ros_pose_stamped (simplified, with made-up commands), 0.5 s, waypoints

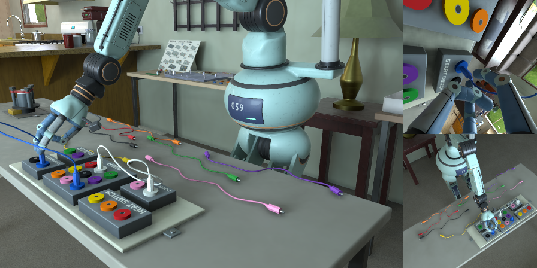R 667 -141 784, 67 -9 -74, 73 -14 67, 24, tips 0 28 101, 14 8 147, -14 8 147. Base. Camera 977 730 1068, -67 -68 -28, -71 70 -1
pose: {position: {x: 0.6674, y: -0.1408, z: 0.7844}, orientation: {x: 0.716, y: 0.598, z: 0.244, w: 0.265}}
gripper: {position: 0.0237}
thumb: {thumb_x: 0.0000, thumb_y: 0.0281, thumb_z: 0.1011}
index: {index_x: 0.0137, index_y: 0.0080, index_z: 0.1468}
middle: {middle_x: -0.0137, middle_y: 0.0075, middle_z: 0.1466}
base: {forward: 0.0000, left: 0.0000, turn_left: 0.000}

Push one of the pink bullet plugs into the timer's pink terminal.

pose: {position: {x: 0.6407, y: -0.1360, z: 0.8100}, orientation: {x: 0.723, y: 0.594, z: 0.241, w: 0.258}}
gripper: {position: 0.0232}
thumb: {thumb_x: 0.0000, thumb_y: 0.0280, thumb_z: 0.1021}
index: {index_x: 0.0131, index_y: 0.0079, index_z: 0.1469}
middle: {middle_x: -0.0131, middle_y: 0.0074, middle_z: 0.1467}
base: {forward: -0.0002, left: -0.0001, turn_left: 0.000}
